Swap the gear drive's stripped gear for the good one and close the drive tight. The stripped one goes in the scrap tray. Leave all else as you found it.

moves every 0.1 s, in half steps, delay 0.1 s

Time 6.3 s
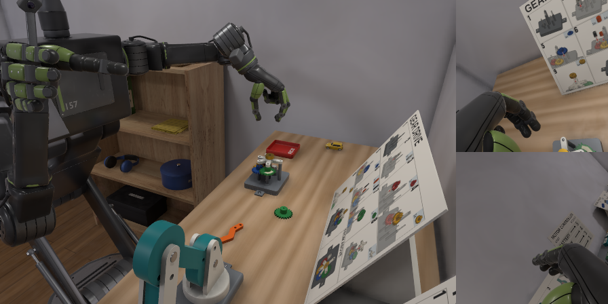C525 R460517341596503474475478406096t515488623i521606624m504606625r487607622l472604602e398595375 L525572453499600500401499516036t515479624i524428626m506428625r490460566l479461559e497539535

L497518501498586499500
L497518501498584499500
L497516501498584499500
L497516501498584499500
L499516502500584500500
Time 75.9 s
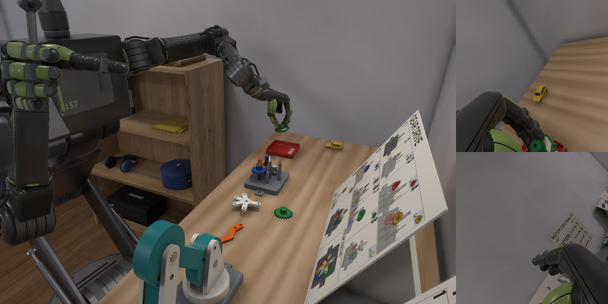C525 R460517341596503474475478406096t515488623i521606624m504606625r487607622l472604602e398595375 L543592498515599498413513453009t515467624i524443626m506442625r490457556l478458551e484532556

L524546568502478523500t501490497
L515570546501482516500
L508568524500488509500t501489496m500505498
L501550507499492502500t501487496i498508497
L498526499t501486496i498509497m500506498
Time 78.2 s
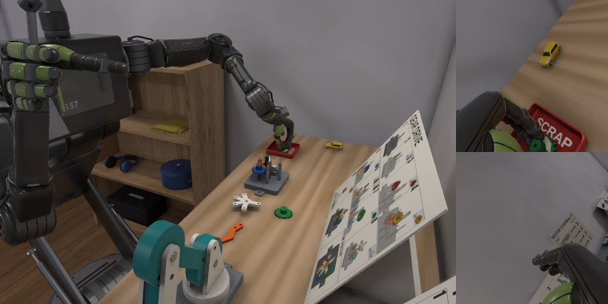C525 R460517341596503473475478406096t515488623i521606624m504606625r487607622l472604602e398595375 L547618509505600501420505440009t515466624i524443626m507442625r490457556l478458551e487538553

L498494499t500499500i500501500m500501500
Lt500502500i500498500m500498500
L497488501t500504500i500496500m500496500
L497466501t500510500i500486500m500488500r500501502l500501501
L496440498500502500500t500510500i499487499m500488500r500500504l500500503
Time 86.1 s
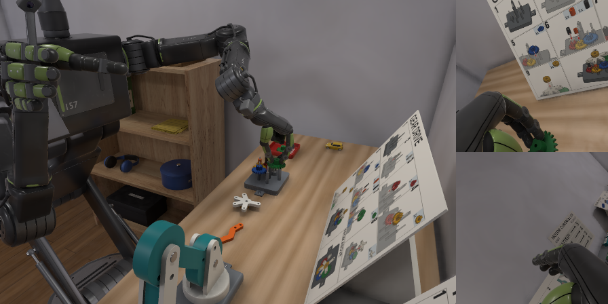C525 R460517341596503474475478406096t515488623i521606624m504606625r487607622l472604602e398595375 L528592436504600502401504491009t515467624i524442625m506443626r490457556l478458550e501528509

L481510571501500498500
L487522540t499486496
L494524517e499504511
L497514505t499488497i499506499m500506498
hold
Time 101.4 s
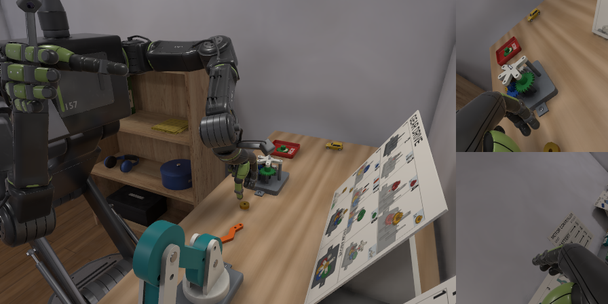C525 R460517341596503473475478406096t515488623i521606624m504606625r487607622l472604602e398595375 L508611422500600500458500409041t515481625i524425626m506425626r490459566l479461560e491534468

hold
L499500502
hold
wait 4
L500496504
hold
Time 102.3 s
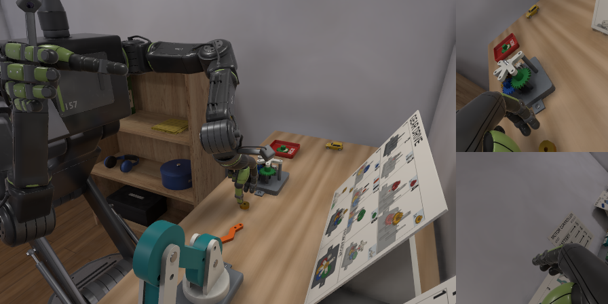C525 R460517341596503473475478406096t515488623i521606624m504606625r487607622l472604602e398595375 L508612422500600500458500409041t515481625i524425626m506425626r490459566l479461560e491535468

hold
hold
L497516501
L497532501
L497536501
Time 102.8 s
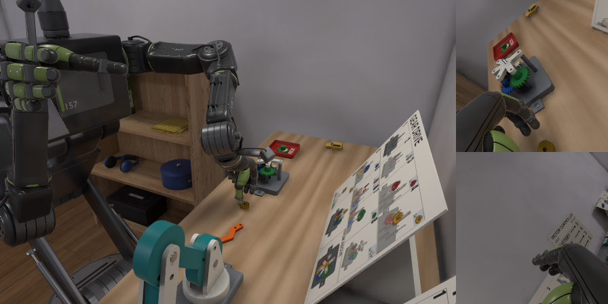C525 R460517341596503473475478406096t515488623i521606624m504606625r487607622l472604602e398595375 L508616422500600500458500409041t515481625i524425626m506425626r490459566l479461560e491537468

L498528499500500500500
L497516501
L499504502
hold
hold
Lt500488500i500512500m500513500
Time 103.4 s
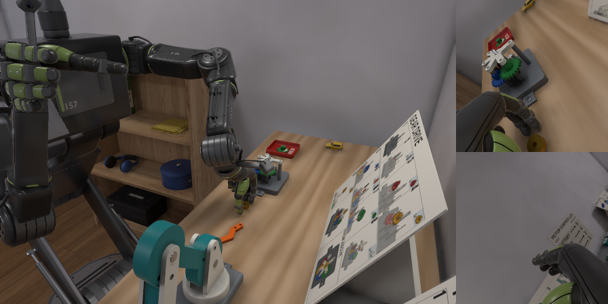C525 R460517341596503473475478406096t515488623i521606624m504606625r487607622l472604602e398595375 L508620422500600500458500409041t515481625i524425626m506425626r490459566l479461560e490540467

hold
Lt500488500i500513500m500513499
Lt500495500
Lt500498499i500502499m500503498
Lt501492497i499502498m500505497r500500499l500500499
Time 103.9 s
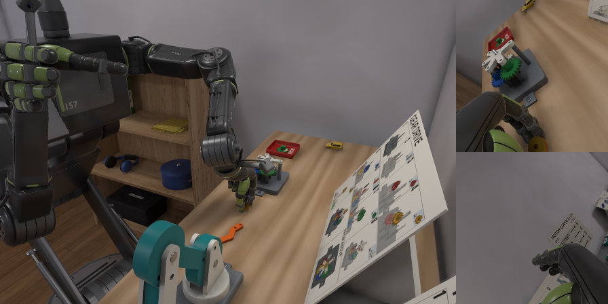C525 R460517341596503473475478406096t515488623i521606624m504606625r487607622l472604602e398595375 L508620422500600500458500409020t515472625i524438626m506438626r490459566l479461560e490540467

Lt501485495i499504498m500507497r500500497l501500497
Lt501484495i499506498
L499492502m499508497r500500497l501499497
L499484502r500500497l501499497
L499474502t501487496
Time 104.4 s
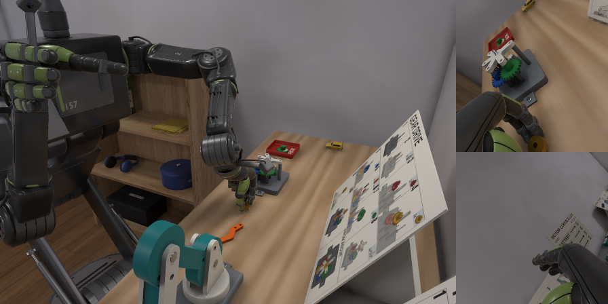C525 R460517341596503473475478406096t515488623i521606624m504606625r487607622l472604602e398595375 L508619422500600500458500409017t515470624i524437625m506438626r490459561l479460555e490539467

L498468504t500491498i499505499m500506498r500500497l500500498
L498470504l500500498
L499484502r500499497l500500498
Ll500499498
L499496502
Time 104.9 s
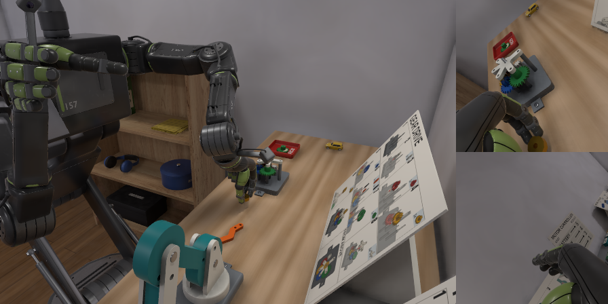C525 R460517341596503473475478406096t515488623i521606624m504606625r487607622l472604602e398595375 L508614422500600500458500409018t515471624i524438625m506438626r490459557l479460552e491537468

Li499504499r499499499
hold
L499498502r500499499l500499499
L499484502500498500500e497488496
L499460502500494500500e497474496
L501432507500488500500
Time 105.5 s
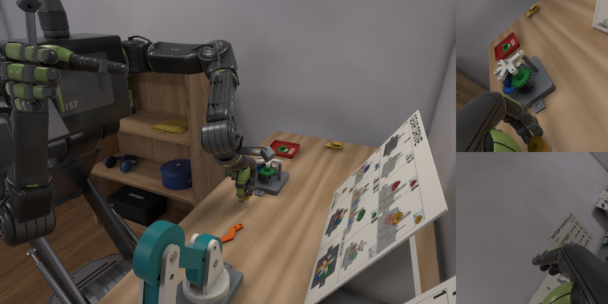C525 R460517341596503473475478406096t515488623i521606624m504606625r487607622l472604602e398595375 L508610422500600500460500409018t515471624i524438626m506438626r490458556l478458551e491533468

L506412514500480500500
L517414533500476500500
L533438561502472501500t501489497i499505498r499499500e514460545
L544466582501470503500t501487496i499506498m500507497e513454551
L549486591500470500500e513460555
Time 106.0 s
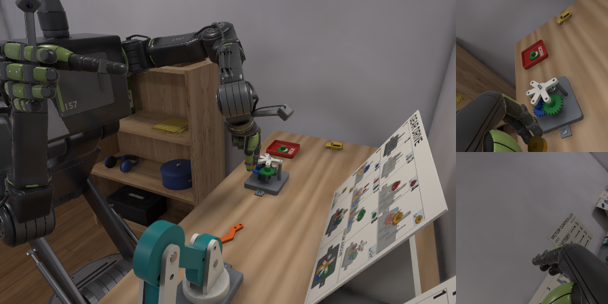C525 R460517341596503474475478406096t515488623i521606624m504606625r487607622l472604602e398595375 L515592433500600500482500402018t515470624i524438625m506438626r490457556l478458551e494522478

L549496591500472500500t501486496i499507498e516484562
L549498591500476500500t501489497i499505499m500506498e518498563
L539506575502482501500t501490498
L525518548502488501500t500491498m500505498
L513520524501492498500
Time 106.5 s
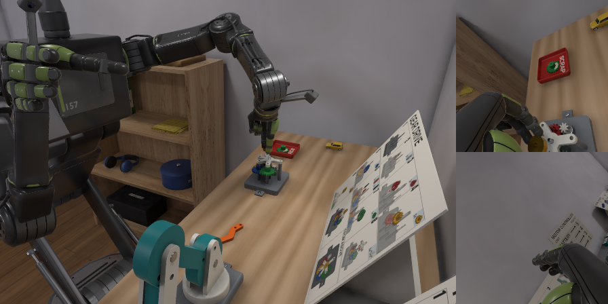C525 R460517341596503474475478406096t515488623i521606624m504606625r487607622l472604602e398595375 L527594454499600501501501400018t515471624i524438626m506438626r490457556l478458551e498521492

L503510508
hold
L497498501
hold
hold
hold
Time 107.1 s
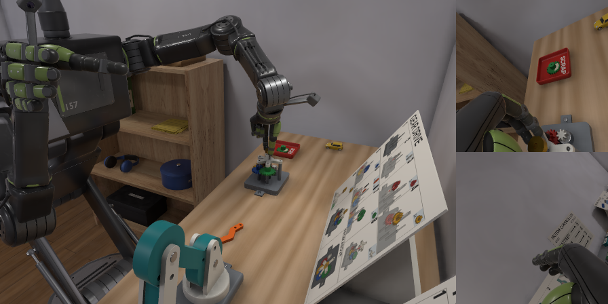C525 R460517341596503473475478406096t515488623i521606624m504606625r487607622l472604602e398595375 L527596455500600501503501400018t515471624i524438626m506438626r490457556l478458551e498522493

hold
hold
L496498498
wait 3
L499500502499500502500
L501504503
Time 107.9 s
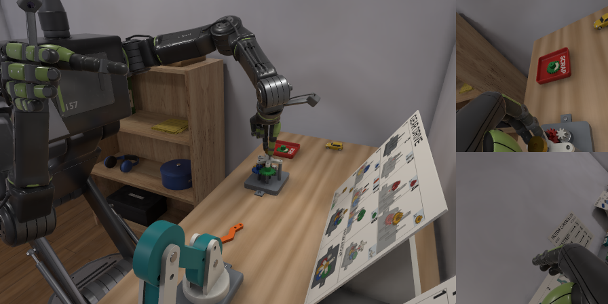C525 R460517341596503473475478406096t515488623i521606624m504606625r487607622l472604602e398595375 L527596454500600501503501400018t515471624i524438626m506438626r490457556l478458551e498522492

L501508503
L499508502
L497510501
L497510501
hold
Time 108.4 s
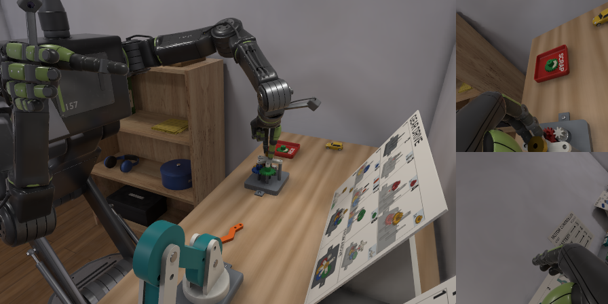C525 R460517341596503473475478406096t515488623i521606624m504606625r487607622l472604602e398595375 L527599455499600500503500400018t515471624i524438626m506438626r490457556l478458551e498524492

L497500501
Lt502490497
hold
Lt502488497i498506498
Lt501490497i499505498
Lt501487497i499507498m500506498l500500501
Lt502477492i498511496m500511495r500500501
L499498502498502499500t503473490i497513495m500513494
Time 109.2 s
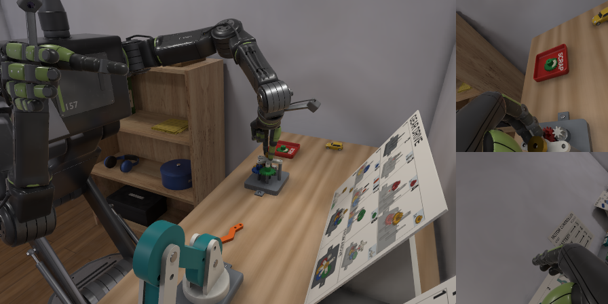C525 R460517341596503473475478406096t515488623i521606624m504606625r487607622l472604602e398595375 L527599455499600500503500400017t515470624i524438625m506438626r490457556l478458551e498524492

L499498502498510499500t503470488i497515494m500514493r500500499
L497498501500522500500t503474490i498513495m499512495r500500499
L498498499500538500500l501500499
L498498499500552500500t502475491i498512496e498480517
L499496502500568500500t501477492
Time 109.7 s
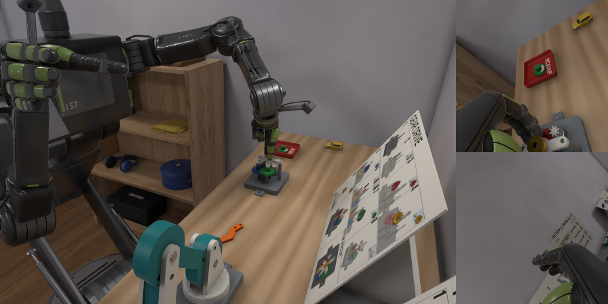C525 R460517341596503474475478406096t515488623i521606624m504606625r487607622l472604602e398595375 L527599454499600500476500403016t516469624i524438625m505439625r490457556l478458551e498521495

L497498501500582500500m501511496
L497498501498590499500m501511495e503494562
L496498503498596499500t502475490i498514495m500512494e506516583
L497498501500598500500t502473489m499513494
L497498501500598500500i497515494e495518591
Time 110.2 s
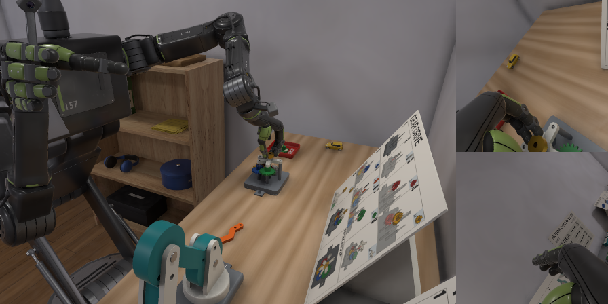C525 R460517341596503474475478406096t515488623i521606624m504606625r487607622l472604602e398595375 L527599455499600500411499454016t516469624i525438625m506439625r490457556l478458551e499520513

L496498503500596500500
L496498503498596499500m500513494
L495498502500598500500e477534596
L496498503500596500500
L496498503499588502500
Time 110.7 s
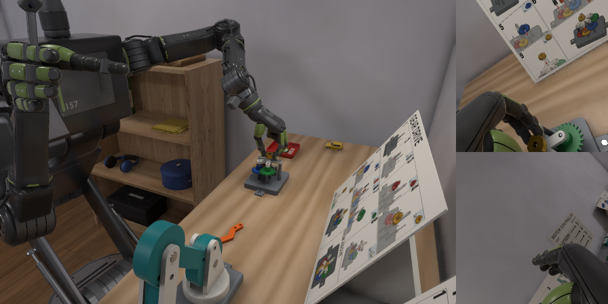C525 R460517341596503474475478406096t515488623i521606624m504606625r487607622l472604602e398595375 L527599455500600501409500542016t516468624i524438625m506438625r490457556l478458551e494527538

L496498504499578502500t501473489i497516494m500514494
L496498504499572502500i497517494
L495498502499566502500m500515493
L496498503499562502500
L496498503499560502500t501475490i497516494m500515493e502520501
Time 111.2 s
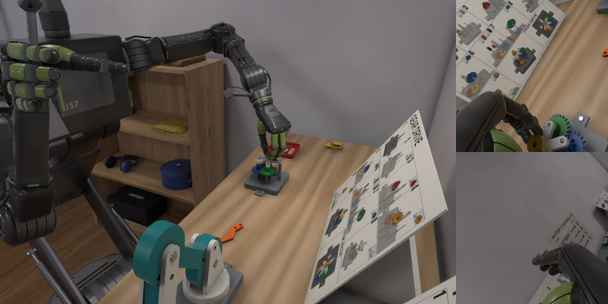C525 R460517341596503473475478406096t515488623i521606624m504606625r487607622l472604602e398595375 L527599455500600500455500589016t515468624i524437625m506437626r490457556l478458551e491529545

L496498503499562502500e506540496
Re498500499 L496498503501566503500t501476491m500514494e511550487
L496498503501572503500e517546475
L496498503501582503500
L496498503501590503500t502477491i497515494
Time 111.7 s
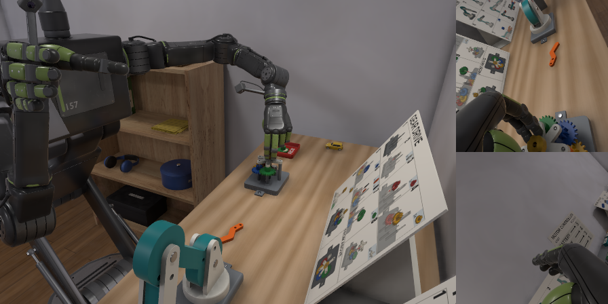C525 R460517341596503473475478406096t515488623i521606624m504606625r487607622l472604602e398595375 L528599455501600500519500598016t514468624i524438625m506437626r490457556l478458551e494539540

L496496503501596503500
L496496503501596503500
L498496504501594503500t503475490m499515493e525504401
L498496504502588501500
L496496503502574501500e514492413
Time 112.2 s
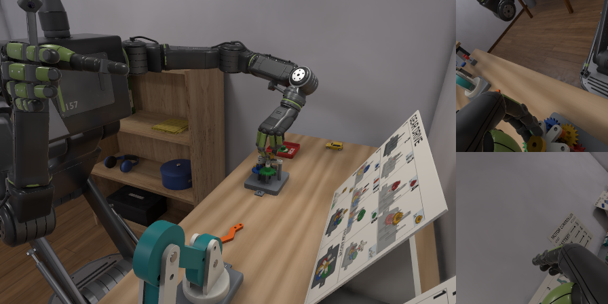C525 R460517341596503473475478406096t515488623i521606624m504606625r487607622l472604602e397595375 L528600455500600499587500549016t514468624i524438625m506437626r490457556l478458551e501542518

L496496503502556501500t505474489i497516494m500516492
L496494503502540501500t505472489
L496494503502526501500t505471488i497516494m500516492
L498496504502514501500m499516493
Lt505472488
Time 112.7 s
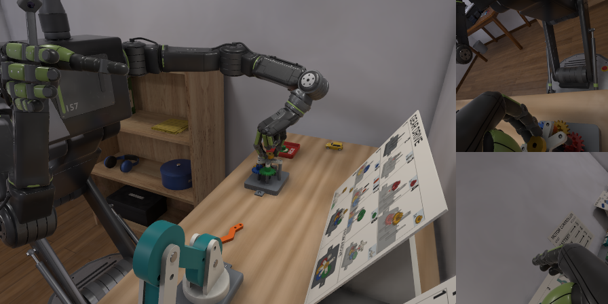C525 R460517341596503473475478406096t515488623i521606624m504606625r487607622l472604602e398595375 L528600455499600499599501516016t514469624i523438625m506438625r490457556l478458551e501541507

hold
hold
L496494503t503481494i499510497m500510496
L496492503503496499500t501496499i500503499m500503499
L496492503502486501500t500502500i500499500m500499500
L498492504500472500500t500503500i499496500m500497500
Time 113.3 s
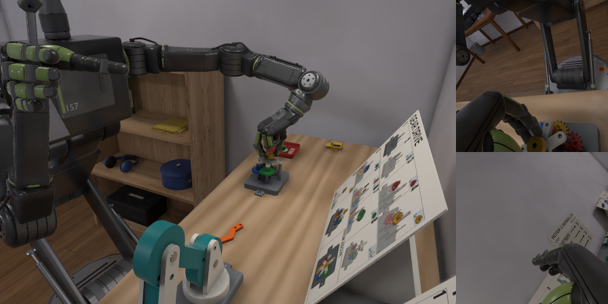C525 R460517341596503473475478406096t515488623i521606624m504606625r487607622l472604602e398595375 L528599455500600500598500519019t514470624i524437625m505436626r490457556l478458551e501541508

L496492503500452500500t500506500i499493500m500493500r500500501l500500501
L496494503500434500500t501508500i500490500m501492499r500502503l500501503
L497496501500418500500t501506500i501494500r500502506l501503504e489494581
L496496498497404501500i501498500m501498499r500500505l500501504
L494496499497398501500r500500503l500501502
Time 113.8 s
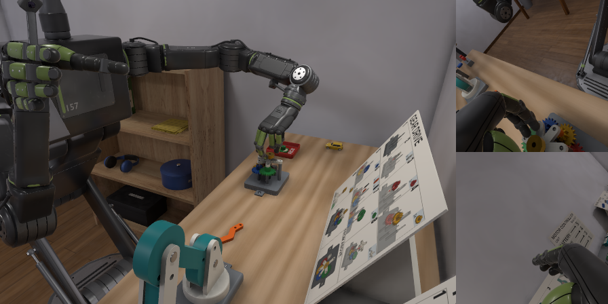C525 R460517341596503474475478406096t515488623i521606624m504606625r487607622l472604602e398595375 L528599456500600501567499574036t514478624i524427625m506427625r490459561l478461555e499541527

L496496500500398500500m500501500r500500502l500500502e469488590
L496496498498404499500r500500502
Re498500499 L496496496497412501500r500500502l501500502e473476554
L495498497497420501500r500500502
L496496498498428499500l500500502
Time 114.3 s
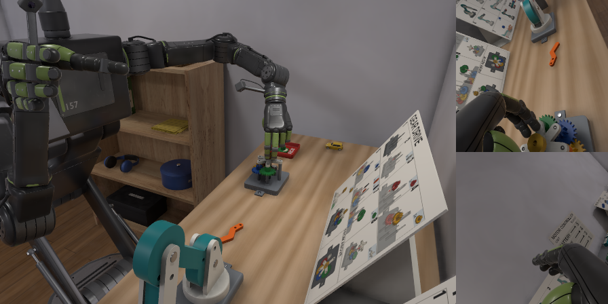C525 R460517341596503473475478406096t515488623i521606624m504606625r487607622l472604602e398595375 L528599456500600501488499599036t514479624i524428625m506428625r490459564l479461558e492536545

L496498498500432500500r500501501l500500502
L496498498500434500500r500501501
L496498498500430500500
L496496498500428500500
L497496496500422500500
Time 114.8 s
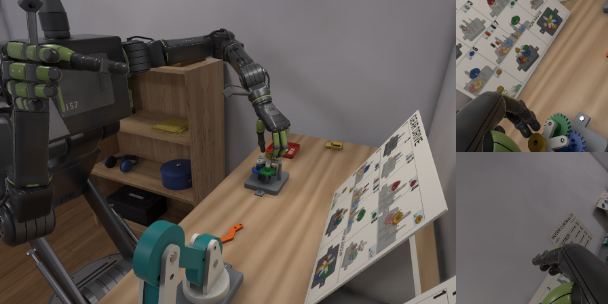C525 R460517341596503473475478406096t515488623i521606624m504606625r487607622l472604602e398595375 L527599456499600500431499572036t514479624i524428625m506428625r490460566l478461560e491534546

L499498497501412498500
L499498497501404498500
L499498497501400498500
L499498497500398500500e531496406
L499498497500396500500
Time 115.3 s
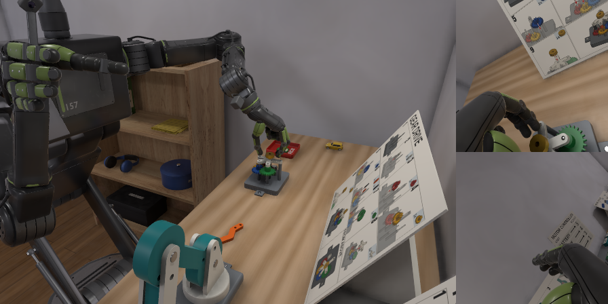C525 R460517341596503473475478406096t515488623i521606624m504606625r487607622l472604602e398595375 L527599455499600499400499493036t514479624i524428625m506428625r490460566l478461560e498534529

L499496497502396501500e520498401
L498498499502398501500
L496500498504398502500e507490410
L496502498503398504500e499466408
L498496499502402501500e493462419
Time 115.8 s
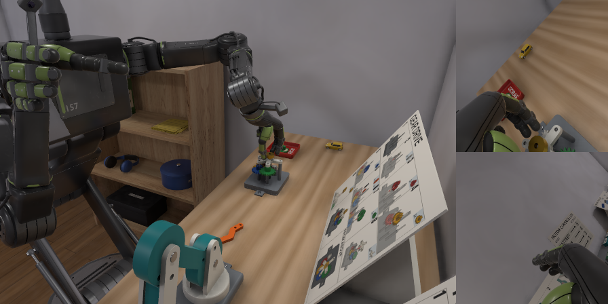C525 R460517341596503473475478406096t515488623i521606624m504606625r487607622l472604602e398595374 L527599454499600500449499414036t514479624i524428625m506428625r490460566l478461560e501531505

L500496500501416498500e492476436
L500498500500436500500
L499500502500454500500e496502471
L497500501500472500500
hold
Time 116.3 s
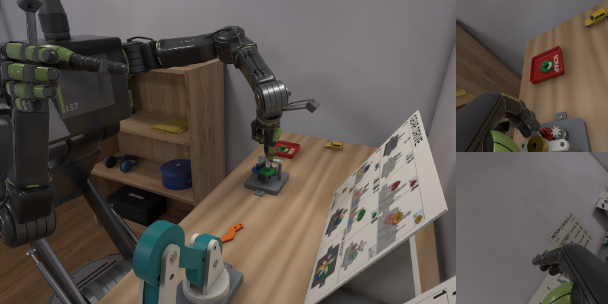C525 R460517341596503473475478406096t515488623i521606624m504606625r487607622l472604602e398595374 L528599454500600500502500400036t514479624i524428625m506428625r490460566l478461560e499528494

hold
L497498501500500500500
hold
Lt501490500i500510500m500510500
Lt501489500i500511500m500511500
Lt500493500i500507500m500504500
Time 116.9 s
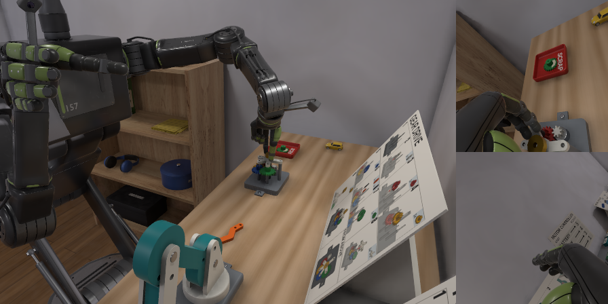C525 R460517341596503473475478406096t515488623i521606624m504606625r487607622l472604602e398595374 L528599454500600500503500400021t515471624i524436625m506435626r490460566l478461560e499528494

Lt500493498i499502499m500503498r500500499l501500499
Lt502478491i498509496m499511494r500500497l501500497
Lt504466484i497516493m499518491
L499498502500504500500t503474489i498513495m500514494r500500497l501500497
L499496502500514500500t503474489i498514495m500515494r500500497
L496496503500528500500l500500498e499486506
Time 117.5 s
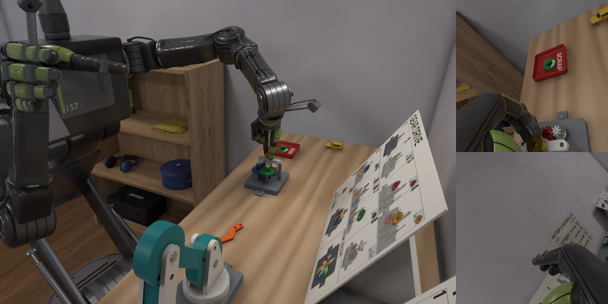C525 R460517341596503473475478406096t515488623i521606624m504606625r487607622l472604602e398595374 L528600454499600500500500400016t516468623i523437624m506436624r490460562l479461556e499528494

L496498503498542499500t502474489r500500497l500500498
L499498502498558499500
L498498504500576500500t500473489r500499497l500499498
L498498504501588498500e498476548
L498498504501592498500t500471487i498514495m500515493l500499498
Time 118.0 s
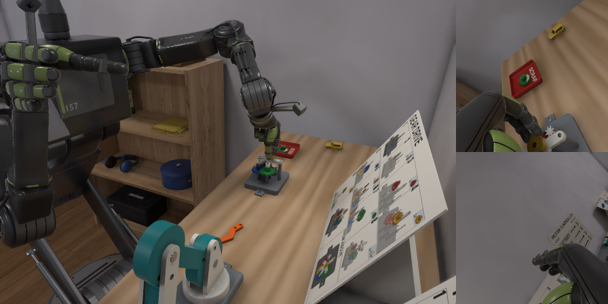C525 R460517341596503474475478406096t515488623i521606624m504606625r487607622l472604602e398595374 L527599454500600500449500414016t517468623i523438624m506437624r490460558l479460553e499523503

L498498504500596500500t501467484i498516494m500517492r500499499
L498498504500598500500t502463481i497518493m499519491l500499499
L498498504500598500500t502461480i497519493m498520491r500499499l500499499e491512596
L497498505500596500500t502462480r499499499
L497500505500596500500i497519492r499499499e480532599
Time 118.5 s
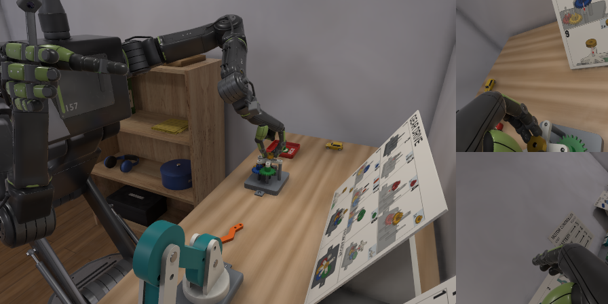C525 R460517341596503474475478406096t515488623i521606624m504606625r487607622l472604602e398595374 L527599454500600500401500487015t517468623i524438625m505437625r490458557l478459551e497523526

L498500504500596500500t502464481m501518491
L500498504500592500500t501466483i497519492m501516492
L498500504500584500500t501467484i497519493
L498500504499578502500t501468485i496517493m500516492r500499500
L498500504499570502500t502470486i496516494m500516493
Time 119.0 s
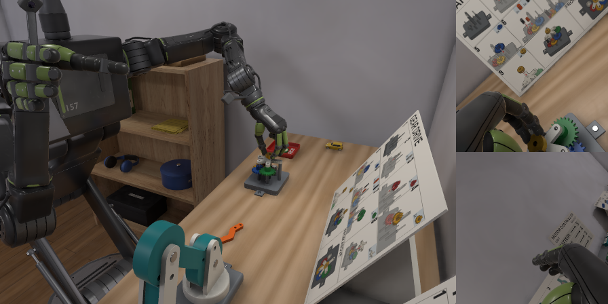C525 R460517341596503474475478406096t515488623i521606624m504606625r487607622l472604602e398595374 L527599455500600501425500566015t515467623i525437625m505437625r490458556l478458551e492529544

L498500504499564502500
L498500504499560502500
L499498502499562502500e504532500
L499498502500564500500e506544496
L499498502499568502500e512548486
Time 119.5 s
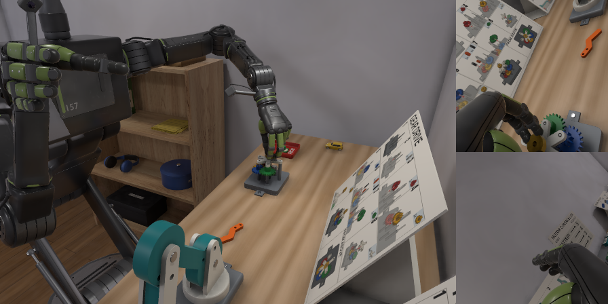C525 R460517341596503473475478406096t515488623i521606624m504606625r487607622l472604602e398595374 L527599455500600500475500597015t515467623i525437625m505437625r490457556l478458551e492534545

L499498502501576503500
L499498502501586503500
L497498501500592500500
L497498501500596500500
L497498501502596501500t503471487m500517492
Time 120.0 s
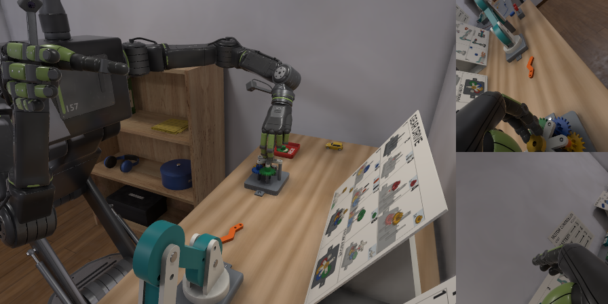C525 R460517341596503473475478406096t515488623i521606624m504606625r487607622l472604602e398595374 L528599455500600500550500586015t514467623i525437625m505436625r490457556l478458551e498542530

L497498501502592501500
L497498501500582500500e517496408
L497496501501568498500
L496496503503550499500
L496496503503534499500
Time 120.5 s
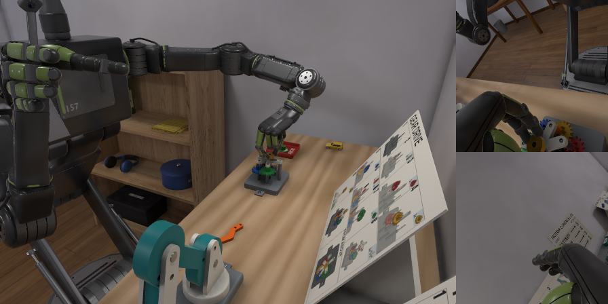C525 R460517341596503473475478406096t515488623i521606624m504606625r487607622l472604602e398595374 L528600455500600499596500529015t513467623i525438625m505437625r490457556l478458551e501542510

L496496503501520498500t505471487m501516492
hold
hold
Lt506473489i497514495m500515494
Lt503486496i498507498m500507497
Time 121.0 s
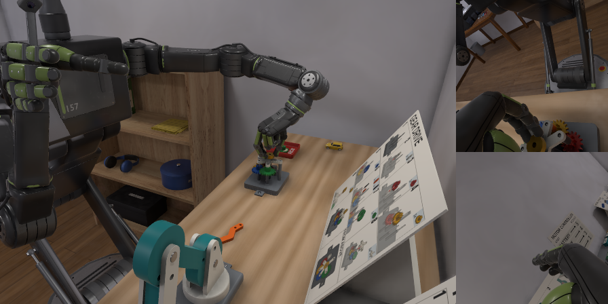C525 R460517341596503473475478406096t515488623i521606624m504606625r487607622l472604602e398595374 L528600455500600499599500516015t513468623i525439625m506437625r490457556l478458551e501542507

L496494503t499500500i500499500m499500500
L496494503500486500500t500502500i500497500m500498500e500492509
L498494504500472500500t500503500i500496500m500496500
L497496501500454500500t502508500i500491500m501492500r500501502l500501502
L497498501500436500500t502508500m501492499r500502504l500501503
L497496501500418500500t502506501i499495501m501496500r500502507l501503504e487498585
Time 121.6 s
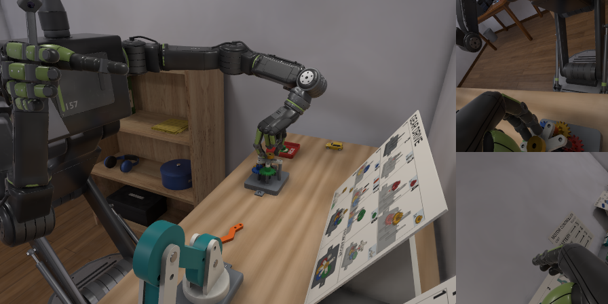C525 R460517341596503474475478406096t515488623i521606624m504606625r487607622l472604602e397595375 L528599455500600500591500541030t513475624i525431625m506430625r490458557l478459552e501542517

L497494501498404499500l501501505
L497496501498396499500m500501500
Re501500498 L496494498498396499500m500501500r500500502l500500503e469484590
L496496498498406499500t501499500r500500502
L496496498498414499500l500500502e473474554
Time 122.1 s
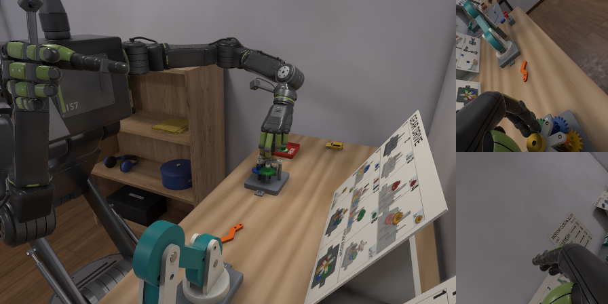C525 R460517342596503474475477406096t515488623i521606624m504606625r487607622l472604602e398595374 L528599456500600501526499597036t514479625i524428626m506428625r490459564l478461558e494539540

L496498498498420499500
L495496497498428499500r500501501
L494498499499432502500l501500500
L496498498499434502500
L498498499500430500500
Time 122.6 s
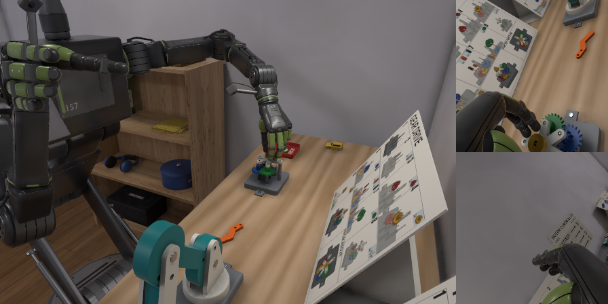C525 R460517341596503473475478406096t515488623i521606624m504606625r487607622l472604602e398595374 L527599456499600501457499591035t515478625i524428626m506428625r490460566l479461560e491534547

L497496496501430498500
L499496497499422497500
L499496497498410499500
L499498497500404500500
L499498497501400498500
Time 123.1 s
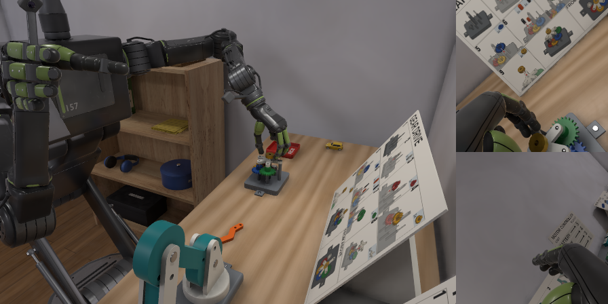C525 R460517341596503473475478406096t515488623i521606624m504606625r487607622l472604602e398595374 L527599455499600499408500538035t515478625i524428626m506428625r490460566l479461559e495533538

L499498497501398498500
L497498496502396501500e527500404
L496498498502396501500
L498498499502398501500e514508409
L498500499501398503500e507490410
